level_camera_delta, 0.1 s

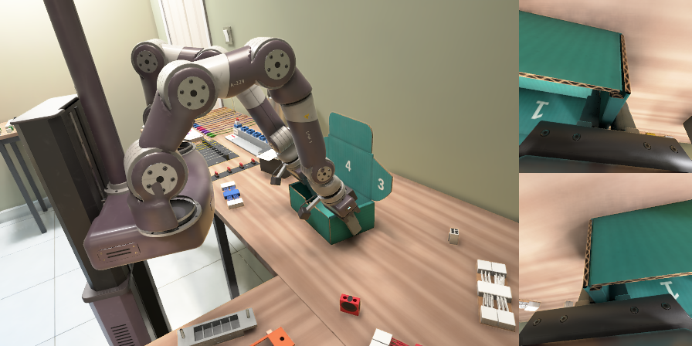R 177 553 745, 39 91 15, -40 2 92, 15. L 101 547 952, 38 91 16, -39 1 92, 21. Base. Camera 1461, -6 44 90, 99 13 0

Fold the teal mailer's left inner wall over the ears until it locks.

R493503511499497500521 L490500512501498501515 B500500500
